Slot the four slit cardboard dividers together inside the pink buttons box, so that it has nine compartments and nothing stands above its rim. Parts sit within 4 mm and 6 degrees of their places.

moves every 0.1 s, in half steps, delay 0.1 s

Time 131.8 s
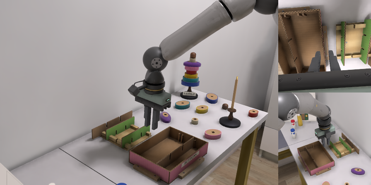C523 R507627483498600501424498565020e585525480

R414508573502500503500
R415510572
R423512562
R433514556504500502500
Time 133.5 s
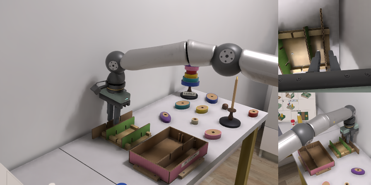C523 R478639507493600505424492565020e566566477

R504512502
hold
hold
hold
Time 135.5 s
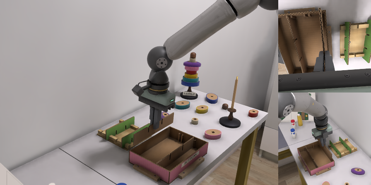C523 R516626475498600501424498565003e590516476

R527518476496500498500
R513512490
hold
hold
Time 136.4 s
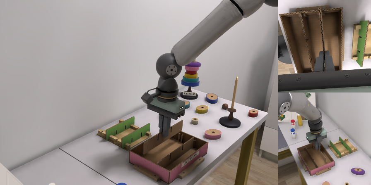C523 R522629470500600499424500565003e592514475

R500526500
R500528500
R499532498
R499534498
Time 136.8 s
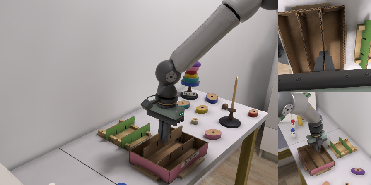C523 R522635470500600499424500565003e590516476

R502530499
R500522500
R500512500
hold
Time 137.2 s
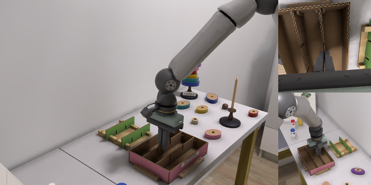C523 R521641469500600500424500565003e587519476

hold
R500502500500500500517
hold
hold
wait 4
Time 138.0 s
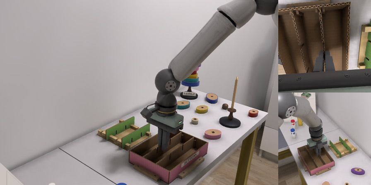C523 R521641469500600500424500565017e587519476

hold
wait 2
R501460502
R498426504
R483426515
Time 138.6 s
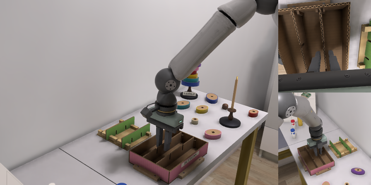C523 R521635470500600500424500565020e590515475

R465450531
R445478548
R434500560
R430518562
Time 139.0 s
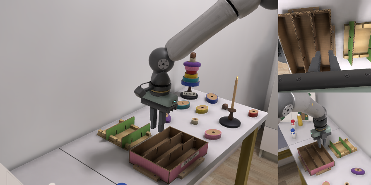C523 R514626476500600500424500565020e590517477

R436524556e461570524
R453524541
R474522526
R487512510
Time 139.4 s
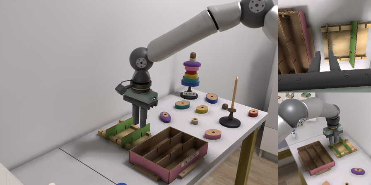C523 R501630488500600499424501565020e582531482

R497506502
hold
hold
R500526500
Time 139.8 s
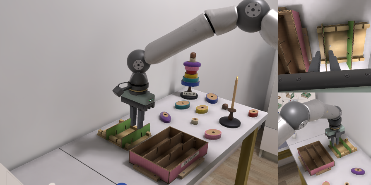C523 R500632489500600500424500565020e581533482

R500552500
R500548500
R500524500
R500510500
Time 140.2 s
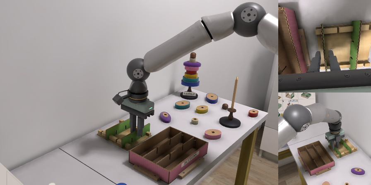C523 R500640489500600500424500565020e578537483

hold
hold
R500498500500500500480
hold
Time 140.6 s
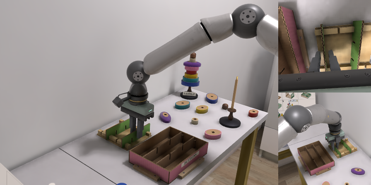C523 R500641489500600500424500565020e578538483

hold
hold
hold
hold
R500476500
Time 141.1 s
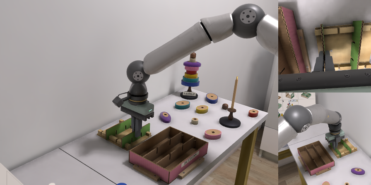C523 R500641489500600500424500565003e578538483

R500452500500502500500
R503448501500512500500
R502458499500522500500
R503462493500530500500
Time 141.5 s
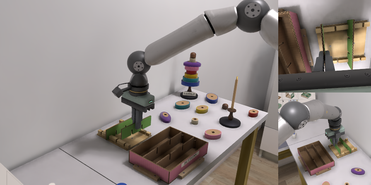C523 R500631489500600500430500572003e581532481

R507464489500536500500
R513472483499538498500
R517480475499538498500
R521486470500538500500
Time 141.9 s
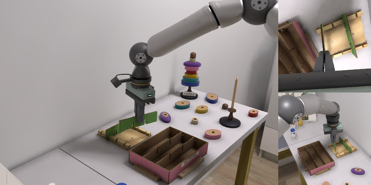C523 R502625486500600500453500588003e583525477

R522490467500538500500
R523496469500538500500
R522498467500538500500
R523500469500538500500
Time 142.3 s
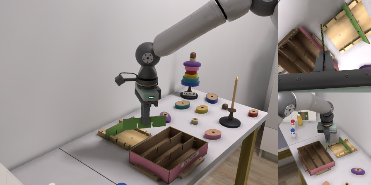C523 R507624479499600500477500597003e585520473

R522502467500538500500
R522502467500536500500
R522502467500536500500
R523504469499538498500
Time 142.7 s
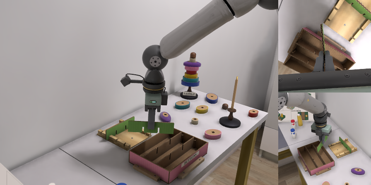C523 R512624472499600500506500600003e586514467

R520506468499538498500
R521508470500538500500
R521508470500538500500
R521512470500538500500
